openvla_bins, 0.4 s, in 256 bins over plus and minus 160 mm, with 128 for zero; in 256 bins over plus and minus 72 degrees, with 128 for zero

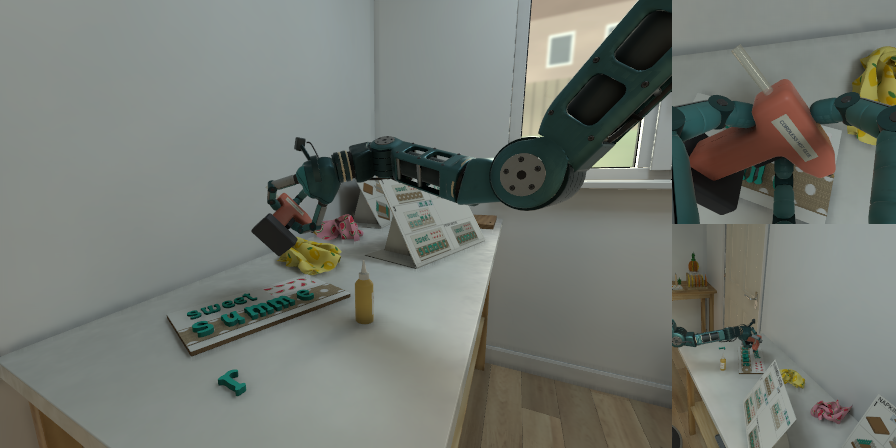R -106 -23 689, -65 56 51, 74 33 59, 48, tips 0 -31 139, 28 16 143, -29 17 144. Base. Camera 287, -3 -98 -19

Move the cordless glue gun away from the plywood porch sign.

129 157 134 128 128 128 57 128 128 128 129 128 128 128 128 128 128 128 128
